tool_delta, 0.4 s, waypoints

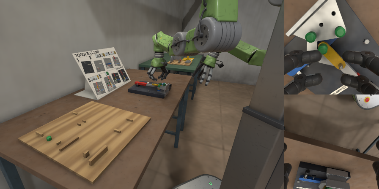R 370 280 930, -35 94 1, -2 0 -100, 126, tips 18 -74 147, 18 74 147, -18 74 147, -18 -74 147. L 106 301 964, 0 100 1, -92 0 -40, 26, tips 19 21 131, 18 -21 131, -18 -20 130, -18 21 131. Base. Camera 391, 0 39 92, 100 -1 0

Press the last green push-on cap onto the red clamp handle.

R500500500 L548651492500501452501t500500500i500500500m500499500r500500500 B500500500
